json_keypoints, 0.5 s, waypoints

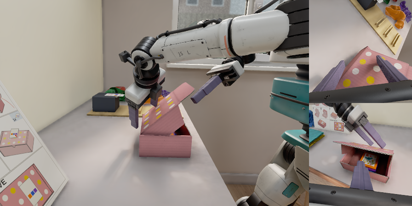R 427 -22 148, 73 36 -59, 29 -93 -21, 0. L 594 -28 93, 2 -67 -74, -57 -61 54, 96. Camera 584 652 277, -3 -98 -21, -100 3 3
{"right": {"points": [339.7, -64.3, 218.7, 423.9, -12.2, 150.1, 429.6, -30.9, 145.9]}, "left": {"points": [591.0, 52.8, 181.8, 560.4, -63.4, 124.3, 626.7, 7.7, 61.6]}}

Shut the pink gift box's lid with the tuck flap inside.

{"right": {"points": [345.6, -60.0, 262.8, 428.9, -7.9, 193.2, 434.5, -26.6, 188.9]}, "left": {"points": [590.4, 52.6, 182.5, 559.8, -63.6, 125.0, 626.3, 7.5, 62.4]}}
